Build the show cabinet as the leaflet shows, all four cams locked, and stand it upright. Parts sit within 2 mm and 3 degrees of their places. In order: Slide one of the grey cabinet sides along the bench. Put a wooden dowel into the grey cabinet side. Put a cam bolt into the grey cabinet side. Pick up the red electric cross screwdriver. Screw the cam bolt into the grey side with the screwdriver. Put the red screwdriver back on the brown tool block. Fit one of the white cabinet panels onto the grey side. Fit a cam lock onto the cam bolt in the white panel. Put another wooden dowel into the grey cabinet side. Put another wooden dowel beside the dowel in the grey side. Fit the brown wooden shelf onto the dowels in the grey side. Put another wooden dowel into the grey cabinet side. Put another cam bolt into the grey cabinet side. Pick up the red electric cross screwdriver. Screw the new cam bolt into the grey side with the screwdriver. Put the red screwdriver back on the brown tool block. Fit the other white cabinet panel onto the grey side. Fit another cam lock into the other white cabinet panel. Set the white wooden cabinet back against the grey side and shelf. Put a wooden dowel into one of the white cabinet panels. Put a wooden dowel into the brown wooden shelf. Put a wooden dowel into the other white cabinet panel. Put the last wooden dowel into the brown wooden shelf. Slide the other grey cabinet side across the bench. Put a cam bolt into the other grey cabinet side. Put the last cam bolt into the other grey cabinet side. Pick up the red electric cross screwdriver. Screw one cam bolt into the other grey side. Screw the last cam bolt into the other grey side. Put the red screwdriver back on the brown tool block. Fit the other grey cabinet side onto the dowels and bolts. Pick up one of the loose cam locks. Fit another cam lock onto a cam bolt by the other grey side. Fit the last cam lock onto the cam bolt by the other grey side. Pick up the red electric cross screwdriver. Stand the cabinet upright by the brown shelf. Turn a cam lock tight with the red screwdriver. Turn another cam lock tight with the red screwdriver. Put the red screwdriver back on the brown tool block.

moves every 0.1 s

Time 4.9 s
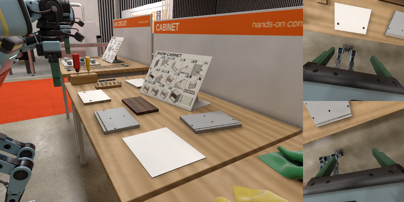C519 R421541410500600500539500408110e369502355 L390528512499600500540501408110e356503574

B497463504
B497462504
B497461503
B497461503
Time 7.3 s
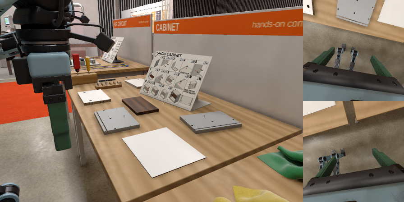C519 R461541323500600500545500411110e411502266 L424528423499600500546501411110e385503484

B497470503
B497472502
B498474502
B498476502
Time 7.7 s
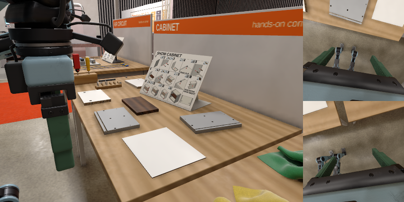C519 R466541312500600500546500411110e417502256 L428528412499600500546501411110e389503473

B498477502
B498478502
B499480502
B499483502
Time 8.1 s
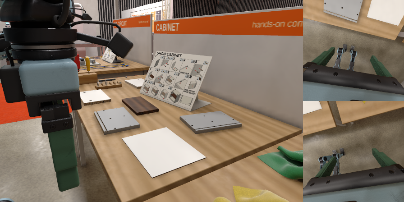C519 R470541305500600500546500411110e421502248 L431528405499600500547501412110e392503465

B499485501
B499486501
B499488501
B499490501
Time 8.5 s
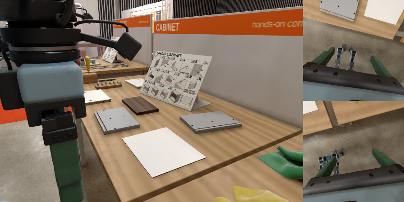C519 R472541301500600500546500411110e424502242 L433528400499600500547501412110e394503459

B499493501
B499495501
B500497500
hold
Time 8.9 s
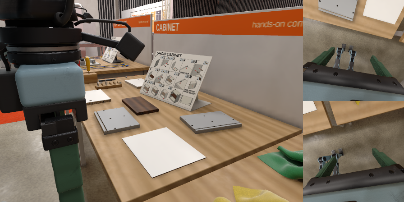C519 R473541299500600500547500411110e425502240 L434528398499600500547501412110e394503457

hold
hold
hold
hold
hold
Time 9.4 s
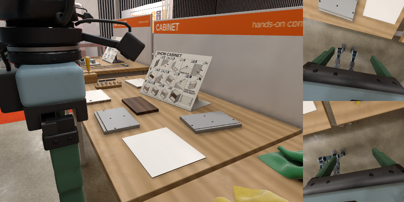C519 R473541299500600500547500411110e425502240 L434528398499600500547501412110e395503457

hold
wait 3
R500500499501501500500
R500501498502501500500
R501501498502502500500e498505497
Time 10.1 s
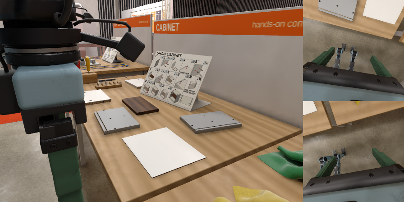C519 R473541298500600502546501411110e425504240 L434528398499600500547501412110e395503457

R501501498502502500500e497504497
R501501498503502500500e497507496
R501502498504502500500e497510495
R501502498504502499500
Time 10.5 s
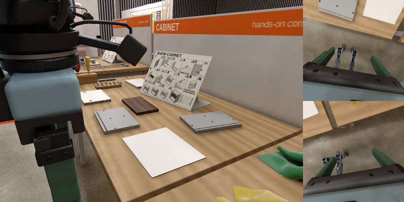C519 R474542297501600507542506410110e424506238 L434528398499600500547501412110e395503457

R501502500504502500500e499512496
R501502501505502500500e499511497
R502503502505502500500
R502503503505502500500
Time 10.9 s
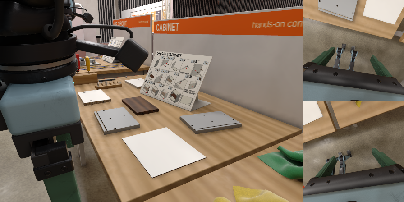C519 R474543298501599514540513409110e424512237 L434528398499600500547501412110e395503457

R503503505505501500500e502516498
R503502507506501500500e505518500
R503502509506500500500e508518502
R503501512505499499500e508516503
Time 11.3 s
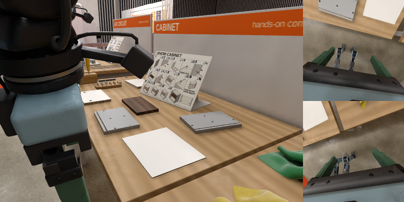C519 R475544301501598522539519410110e426519237 L434528398499600500547501412110e395503457

R503501514505499499500
R504499516505499500500e511515505
R504497518505498499500
R504497520504497499500e517515510
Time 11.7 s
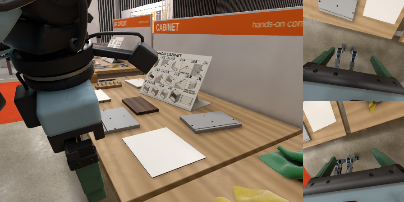C519 R477544309502595530542526413110e431526240 L434528398499600500547501412110e394502457

R504496521504496499500e514504510 Le500502499
R504492523503496498500e515500510
R503490524503496497500e517500514
R502489524502495497500e517499514
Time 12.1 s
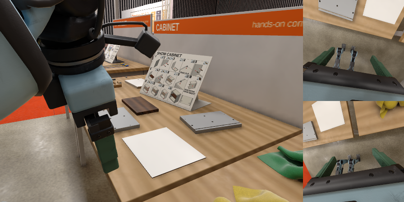C519 R478540318502594534548528417110e438528245 L434528398499600500547501412110e394502457

R502489523501495497500e517496515
R502487523500496496500e517493516
R501486522500496495500e515491515
R500485521499496495500e513489513
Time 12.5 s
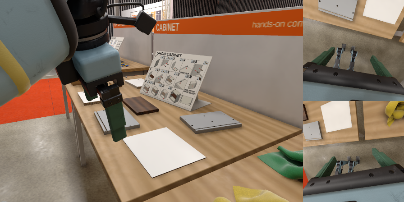C519 R479535327505594534554526420110e444525252 L434528398499600500547501412110e394502457

R499485520498496495500e513487514
R499484519498496495500e511485514 Le500500500
R499484517498497495500e508483513
R498485516498498495500e507483512
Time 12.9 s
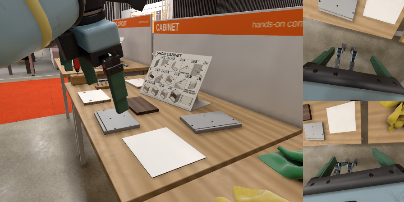C519 R478528336511594531560518422110e449519258 L434528398499600500547501412110e394502457

R498485514497498495500e506483511
R498486512497498495500e505483511
R498486511497498495500e503482509
R498487509497499495500e502485507
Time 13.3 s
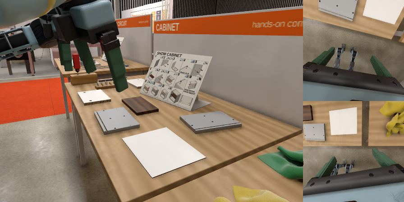C519 R477522341518595527564510423110e451511262 L434528398499600500547501412110e394502457

R499488507498500495500e502487508
R499490506498500496500e501487507
R499491505498499496500e499486505
R498491505498499497500e500488506
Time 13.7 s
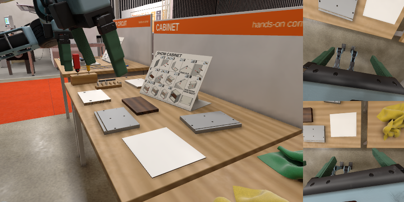C519 R477517344524594524565503424110e451505265 L434528398499600500547501412110e394502457

R498493504498500498500e501493505
R499495502499500498500e500494503
R500497501499500498500e499495501
hold
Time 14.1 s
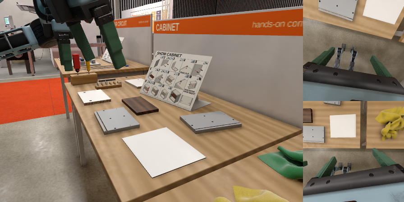C519 R476515345526594522565500424110e451502266 L434528398499600500547501412110e394502457

hold
hold
R500499500
L500500499
L499501497498499501500
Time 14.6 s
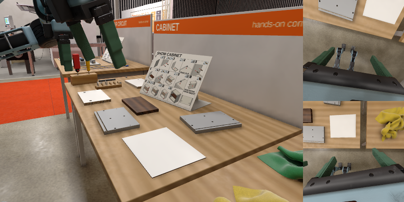C519 R476515345526594522564500424110e451502267 L434528398499600500548500412110e395502457

L498501494496498501500
L497501492494498502500e499502503
L496502489493497503500e499500502
L495502486491495504500e499502503
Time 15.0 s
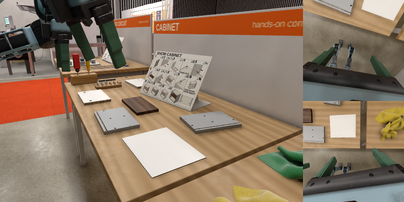C519 R476515345526594522564500424110e451502267 L433528395496600492551495414110e394503458

L493501483489494505500e499504504
L492499481487493506500e499503504
L491498479485492508500e499505505
R500500500 L490495476483491510500e498507507
